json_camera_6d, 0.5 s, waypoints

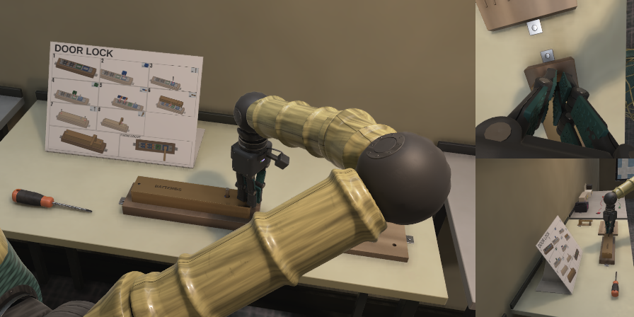R 28 86 1230, -3 79 61, -63 46 -63, 8. Base. Camera 910, 5 -79 -62
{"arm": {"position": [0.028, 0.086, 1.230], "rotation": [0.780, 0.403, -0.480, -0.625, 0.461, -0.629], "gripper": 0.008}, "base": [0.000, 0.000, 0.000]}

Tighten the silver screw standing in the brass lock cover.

{"arm": {"position": [0.028, 0.087, 1.227], "rotation": [0.672, 0.463, -0.578, -0.740, 0.392, -0.547], "gripper": 0.023}, "base": [0.000, 0.000, 0.000]}
